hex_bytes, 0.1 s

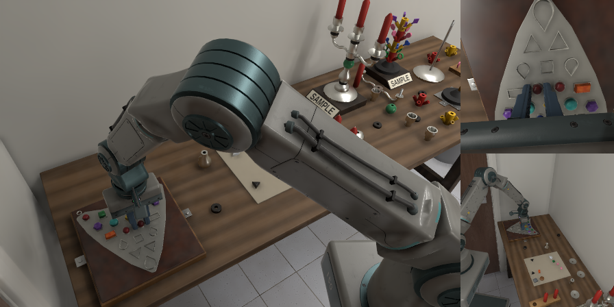R -193 705 470, -1 100 -1, -87 -1 -50, 19. Base. Camera 746, 2 71 70, 100 -2 0

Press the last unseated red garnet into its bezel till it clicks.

7FF8017E6800800800BFC800800800
